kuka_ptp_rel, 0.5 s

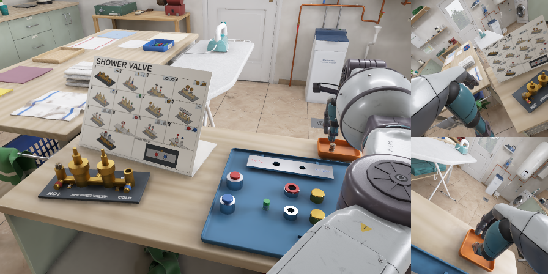R joints 131 41 -92 39 90 -56 1, 1041 -537 75, 0 -1 -100, 100 -5 1, 21, tips 21 37 153, 33 79 154, 9 79 154. L joints 132 67 -57 113 81 -98 42, 674 349 314, 0 0 -100, -100 0 0, 119, tips 21 14 152, 30 -130 154, 6 -130 154. Torso joints 273. Camera 165 -341 547, 84 19 -51, 22 -98 -1

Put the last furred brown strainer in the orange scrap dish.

R: PTP_REL {A1 4.92, A2 8.34, A3 -4.50, A4 27.20, A5 -8.21, A6 -2.10, A7 20.66}
R: GRIP(21.3)
L: PTP_REL {A1 0.01, A2 -0.03, A3 0.00, A4 -0.08, A5 -0.01, A6 0.00, A7 -0.05}
